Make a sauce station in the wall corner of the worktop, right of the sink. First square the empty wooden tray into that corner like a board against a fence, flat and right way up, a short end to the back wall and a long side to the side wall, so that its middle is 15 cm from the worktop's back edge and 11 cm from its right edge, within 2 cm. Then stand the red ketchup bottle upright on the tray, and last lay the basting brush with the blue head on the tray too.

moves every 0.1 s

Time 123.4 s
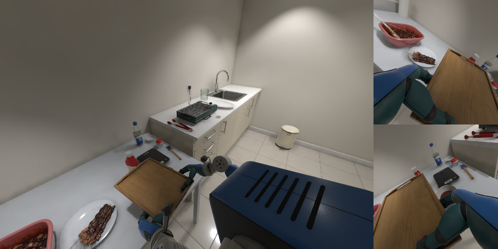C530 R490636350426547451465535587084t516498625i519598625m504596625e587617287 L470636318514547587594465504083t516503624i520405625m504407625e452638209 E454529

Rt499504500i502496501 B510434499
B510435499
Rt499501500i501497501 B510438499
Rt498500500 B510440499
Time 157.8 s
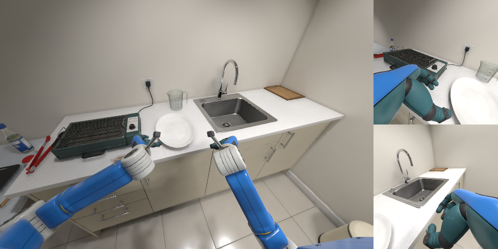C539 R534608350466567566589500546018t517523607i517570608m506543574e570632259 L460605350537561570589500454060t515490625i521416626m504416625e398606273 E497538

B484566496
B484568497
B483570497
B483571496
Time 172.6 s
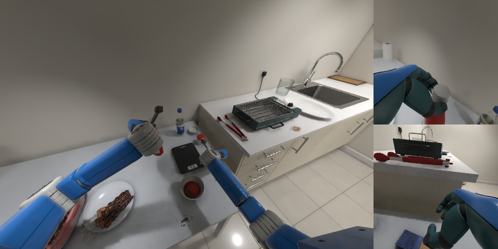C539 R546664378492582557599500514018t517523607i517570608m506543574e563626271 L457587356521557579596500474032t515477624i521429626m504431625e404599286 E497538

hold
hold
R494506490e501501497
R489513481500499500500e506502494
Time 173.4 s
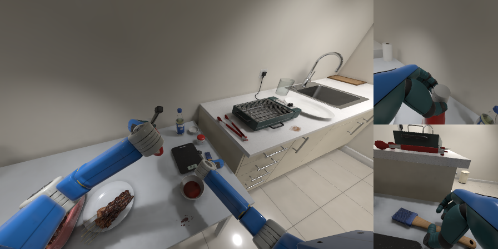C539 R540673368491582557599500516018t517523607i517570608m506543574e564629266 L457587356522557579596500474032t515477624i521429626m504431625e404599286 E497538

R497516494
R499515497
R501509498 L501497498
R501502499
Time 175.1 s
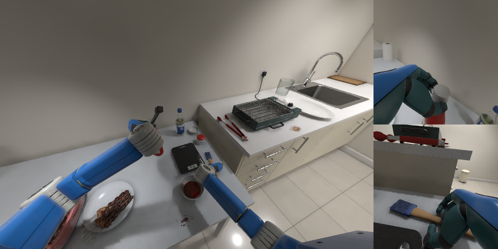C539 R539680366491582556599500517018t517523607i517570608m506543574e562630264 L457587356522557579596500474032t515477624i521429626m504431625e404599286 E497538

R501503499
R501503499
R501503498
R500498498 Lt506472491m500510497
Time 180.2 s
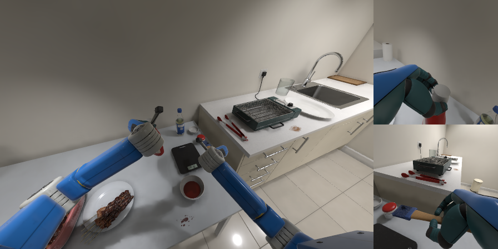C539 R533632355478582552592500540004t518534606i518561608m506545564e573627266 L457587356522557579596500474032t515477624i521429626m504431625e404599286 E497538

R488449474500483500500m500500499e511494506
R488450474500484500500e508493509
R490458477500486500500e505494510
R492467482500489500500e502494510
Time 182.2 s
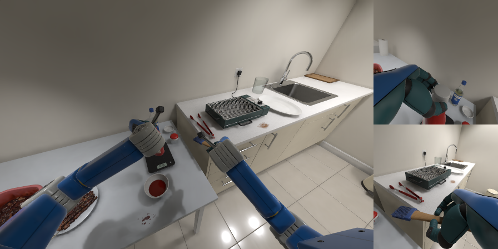C539 R527610344466582545579500561004t518534606i518561608m506545563e575624270 L458587357522557579596500474032t515477624i521429626m504431625e402599286 E497538

Rt500504498 B491433490
Ri501496498m500500501 B491431490
Rt501505498m500501499 B492434491
Ri501495498 B492436491
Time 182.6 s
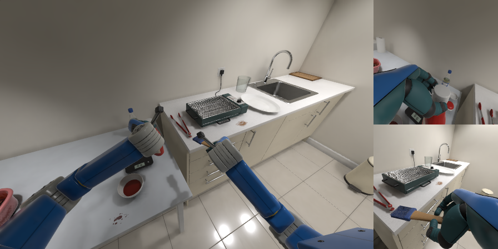C539 R526611344465582545579500561004t518534606i518561608m506545564e573624271 L457587356521557579596500474032t515477624i521429626m504431625e400599286 E497538

B493439491
Rt500504498i500496498m500500499 B493444492
Rt500503498i500497498m500500501 B494451493
B494458494
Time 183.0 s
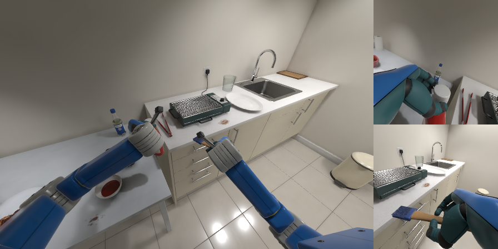C539 R526611344465582545579500561004t518534606i518561608m506545564e573624271 L457587356521558579596500474032t515477624i521429626m504431625e400599286 E497538

Rm500499502 B496466495
B497474496
Rt500504498i501496498 B498482497
Rt500505498 B499491499
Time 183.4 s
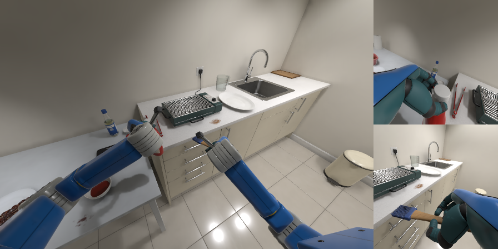C539 R525611344465582545579500561003t518534606i518561608m506544565e574624271 L456587356521558579596500474032t515477624i521429626m504431625e401599285 E497538

Ri501495498m500501499 B501496499
Rm500501498 B503496498
B507492497
Ri501496498 B510486496
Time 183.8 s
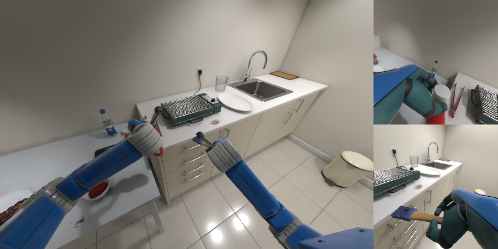C539 R527610344466582545579499561004t518534606i518561608m506545563e578624271 L458587357522557579596500474032t515477624i521429626m504431625e405599286 E497538

Rt500503498i500497498 B513481495
Rm500499501 B516477494
Rm500499502 B520473492
Rt501504498 B522470491
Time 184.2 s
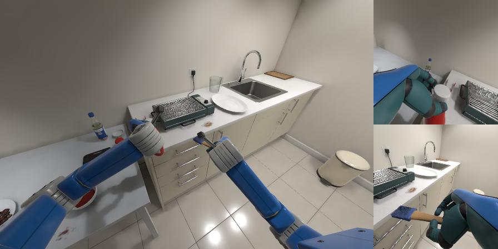C539 R527610344466582545579499561004t518533606i518561608m506544565e576624269 L458587357522557579596500474032t515477624i521429626m504431625e403599285 E497538

Rt501505498i501496498 B524466490
Rm500501499 B527463489
B530459488
Rm500501498 B532456487
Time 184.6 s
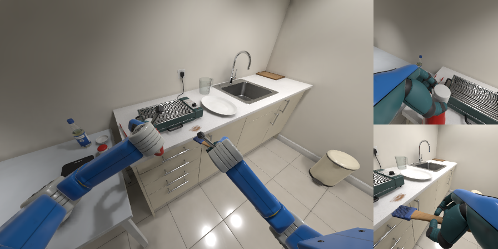C539 R527610344466582545579499561004t518534606i518561608m506545564e576624269 L458587357522557579596500474032t515477624i521429626m504431625e403599284 E497538

B534452486
B536450485
Rt500503499i500497499m500499501 B537448484
B539445484
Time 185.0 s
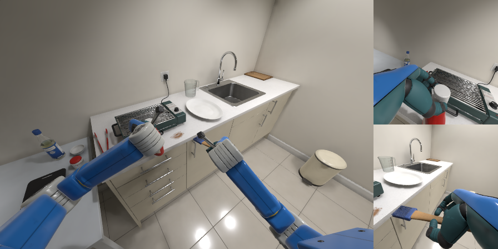C539 R527610344466582545579499561004t518534606i518561608m506545564e575624268 L458587357522557579596500474032t515477624i521429626m504431625e402599283 E497538

Rm500499502 B540444484
Rt500504498i501496498 B541443483
Rt500505498m500501500 B541441482
Rm500501499 B542441483
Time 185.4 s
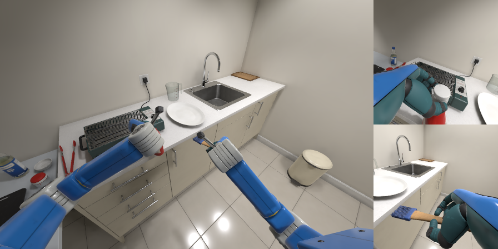C539 R527611344466582545579500561004t518534606i518561608m506545564e574624268 L457587356522557579596500474032t515477624i521429626m504431625e401599282 E497538

Ri501495498 B543440482
Rm500500499 B543440482
Rt500504498i500497498 B542439482
Rt500503498m500499501 B542440482
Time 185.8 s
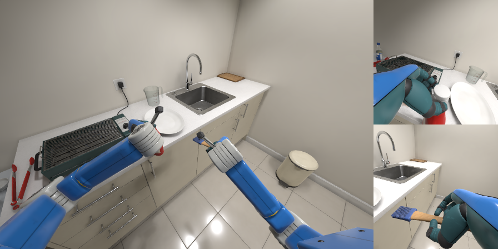C539 R527611344466582545579500561004t518534607i518561608m506545563e574624268 L457587356522557579596500474032t515477624i521429626m504431625e401599282 E497538

B542441483
Rt501504498i501496498 B541443483
Rt501505498 B540444483
Ri501495498m500501499 B538447484
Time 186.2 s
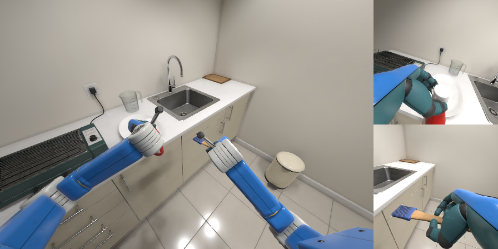C539 R526611344465582545579500561003t518534606i518561608m506544565e574624268 L457587356521558579596500474032t515477624i521429626m504431625e401599282 E497538

B537448485
B535450485
Rt500504498i500497498 B534453486
Rm500499501 B531457487
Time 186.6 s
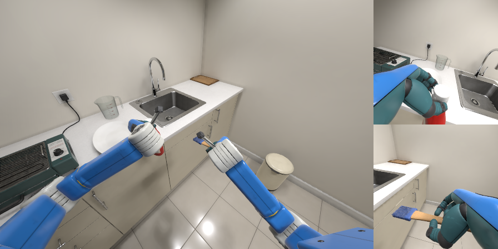C539 R526611344465582545579500561004t518534606i518561608m506545564e574624268 L457587356521557579596500474032t515477624i521429626m504431625e401599283 E497538

B529460488
Rm500499502 B526463489
Ri501496498m500500501 B524467490
Rt501505498i501495498m500501500 B521471492
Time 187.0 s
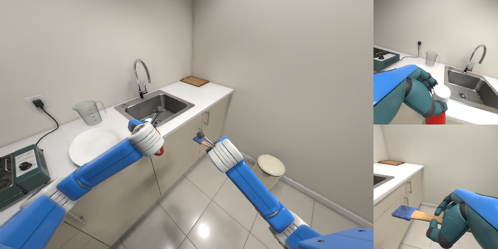C539 R526611344465582545579500561003t518534606i518561608m506544565e576624270 L457587356521558579596500474032t515477624i521429626m504431625e403599285 E497538

Rm500501498 B518475493
B515479493
Ri501496498 B512483495
Rt500503498i501497498 B510487496
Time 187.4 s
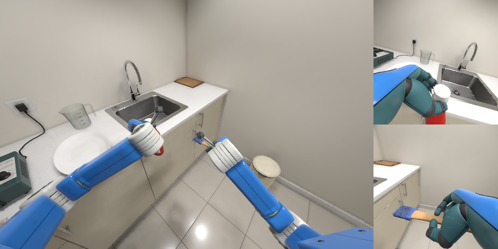C539 R526611344465582545579500561004t518534607i518561608m506545563e575624269 L457587356521557579596500474032t515477624i521429626m504431625e402599285 E497538

Rm500499501 B506492497
Rm500499502 B503497499
Rt500504498 B503498500
Rt500505497i500496498 B508496498
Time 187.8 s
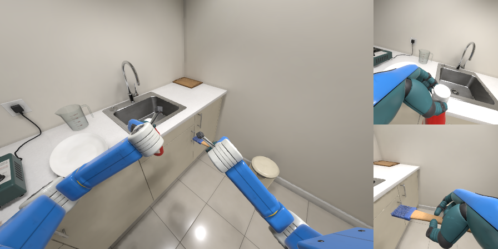C539 R526610344466582545579499561003t518534606i519561608m506544565e577624270 L457587357521557579596500474032t515477624i521429626m504431625e404599286 E497538

Rm500501499 B515492497
B522488495
Rm500501498 B529484494
B536481492
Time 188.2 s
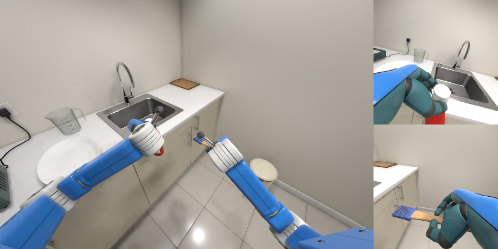C539 R527610344466582545579499561004t518534606i518561608m506545563e577624269 L458587357522557579596500474032t515477624i521429626m504431625e404599284 E497538

B542478491
B547475490
B551473489
Rt500505498 B554472488
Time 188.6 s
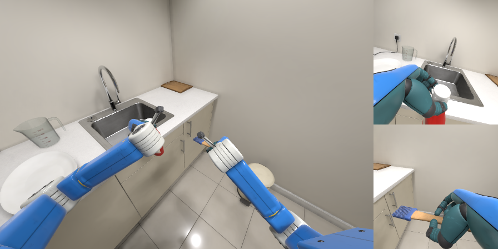C539 R527610344466582545579499561004t518534606i518561608m506545563e578624270 L458587357522557579596500474032t515477624i521429626m504431625e405599286 E497538

B558470487
B561468487
Rt500504499i500497499m500499501 B562467486
Rm500499502 B562466486
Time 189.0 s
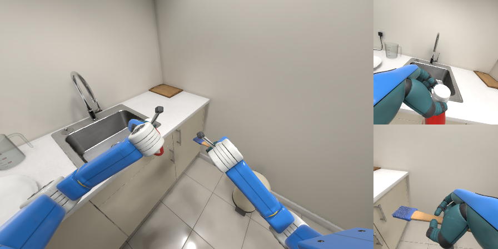C539 R527611344466582545579499561004t518534607i518561608m506545563e576624267 L457587357522557579596500474032t515477624i521429626m504431625e403599282 E497538

B562466486
Rt501504498i501496498 B560468487
Rt501505497i501495497 B559469487
Rm500500499 B556471488
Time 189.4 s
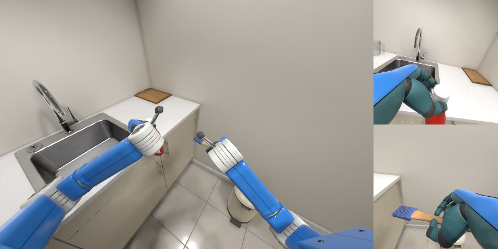C539 R526611344465582545579500561003t518534607i518561608m506544565e575624267 L457587356521557579596500474032t515477624i521429626m504431625e402599282 E497538

B552472489
Rm500501498 B547475489
Rt500503498i501497499m500501500 B543477490
Rm500500501 B538480492
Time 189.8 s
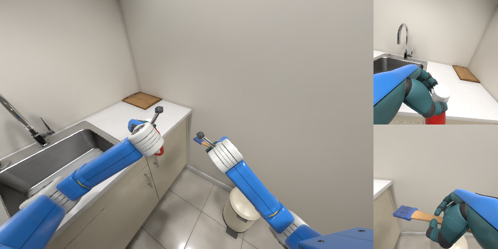C539 R526611344465582545579500561004t518534606i518561608m506545563e577624270 L457587356521558579596500474032t515477624i521429626m504431625e404599285 E497538

Rm500499502 B531484493
Rt500504498i500496498 B524488495
Rt500505498 B517491496
Rm500501499 Li499520494m501510496 B510495498
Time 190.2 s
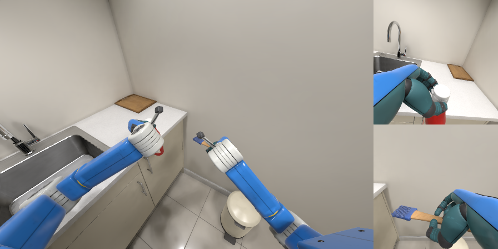C539 R526611343465582545579500561003t518534606i518561608m506544565e576624269 L457587356521558579596500474032t515477624i521429626m504431625e403599285 E497538

Ri501495498m500501498
hold
hold
Ri501496498
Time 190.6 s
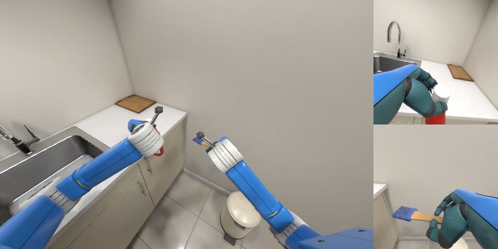C539 R526610344466582545579499561004t518534607i518561608m506545563e577624271 L457587356522557579596500474032t515477624i520429626m504431625e404599286 E497538

Rt500504498i500497498m500500501
Rm500499502
Ri501496498
Rt501505498m500500501
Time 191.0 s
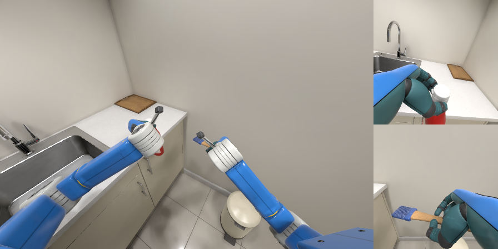C539 R526611344466582545579500561003t518534606i518561608m506544565e577624270 L457587356522557579596500474032t515477624i520429626m504432625e404599286 E497538

Rt501505497m500501499
hold
Rm500500498
B501500500
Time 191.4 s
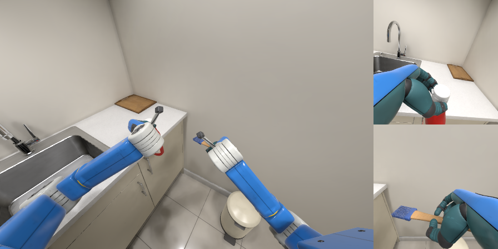C539 R527611344466582545579500561004t518534606i518561608m506545563e577624270 L457587357522557579596500474032t515477624i520429626m504432625e404599286 E497538

B508499500
B519499500
B531498500
B542497500
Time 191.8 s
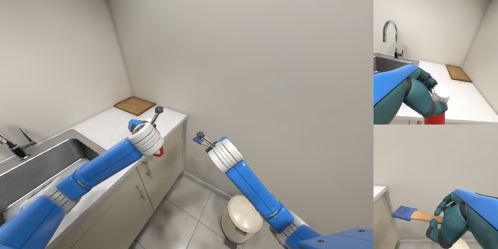C539 R527610345466582546579499561004t518534606i518561608m506545563e577624270 L457587357522557579596500474032t515477624i520429626m504432625e404599285 E497538

B550496501
B558496501
B561495500
B564495500
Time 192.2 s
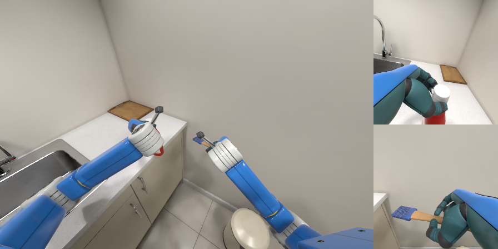C539 R527610344466582545579500561004t518534606i518561608m506545563e577624267 L457587357522557579596500474032t515477624i520429626m504432625e404599282 E497538

B565495500
B562496500
B558496500
B550497501
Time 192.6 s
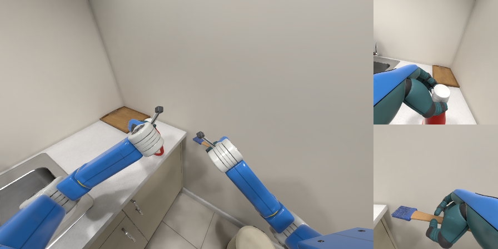C539 R526611344466582545579500561004t518534606i518561608m506545563e577624266 L457587356522558579596500474032t515477624i520429626m504432625e404599282 E497538

B541497501
B532497500
B521498500
hold
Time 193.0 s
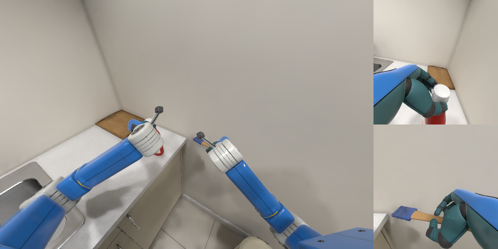C539 R526611343466582545579500561004t518534606i518561608m506545563e577623268 L457587356521558579596500474032t515477624i520429626m504432625e404599284 E497538

hold
hold
hold
hold
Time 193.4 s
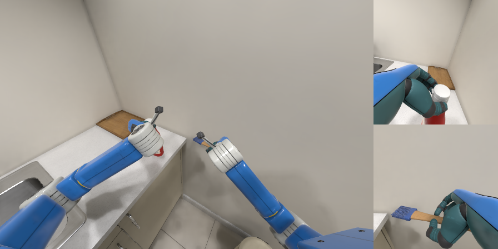C539 R527610344466582545579499561004t518534606i518561608m506545563e577624271 L457587357522557579596500474032t515477624i520429626m504432625e404599287 E497538

hold
hold
hold
hold
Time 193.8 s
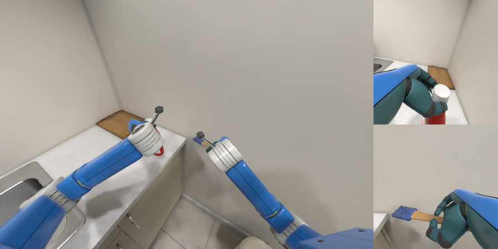C539 R527611344466582545579500561004t518534606i518561608m506545563e577624270 L457587356522557579596500474032t515477624i520429626m504432625e404599286 E497538

hold
hold
L487497508
L474496519500499500500
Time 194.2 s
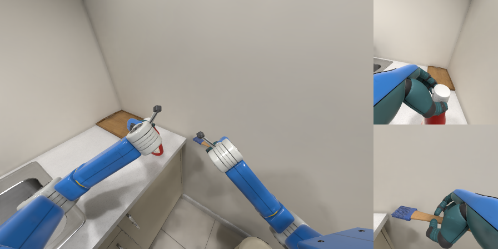C539 R526611344466582545579500561004t518534606i518561608m506545563e577624270 L456587358522557579596500473032t516477624i520429626m504432625e403599285 E497538

L462495527500498500500
L458495530501498500500e480490491
L456496531501498500500e480489492
L456495531e483489493
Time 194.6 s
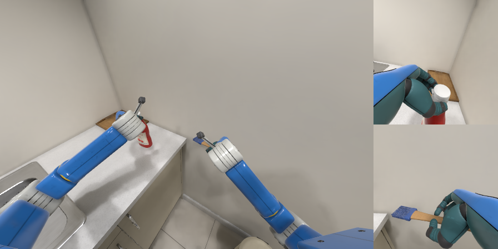C539 R527611344466582545579500561004t518534606i518561608m506545563e577624270 L437586372519558580597500476032t515477624i520429626m504432625e396596282 E497538

L456494532500498500500e486489496
L456494532e489488498
L456494532501498500500e491488500
L456494532501498500500e494488502
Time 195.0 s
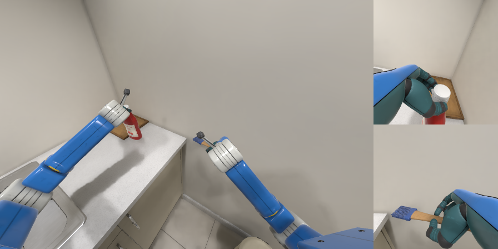C539 R527610344466582545579500561004t518534606i518561608m506545563e577624270 L419586386518558580598500479032t515477624i520429626m504432625e391591280 E497538

L456494532501498500500e497488505
L456494532501498500500e499487508
L458494531501498501500e501487510
L457493532t503472491m500509497e504485513
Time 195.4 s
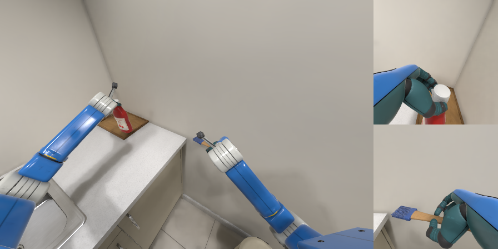C539 R527610344466582545579499561004t518534606i518561608m506545563e577624270 L401585401515558580598500481032t515477624i520429626m504432625e390586283 E497538

L457493532501498500500e507484515
L458493531501498500500e510482519
L461495528e511482519
L464496525501499501500e513482520
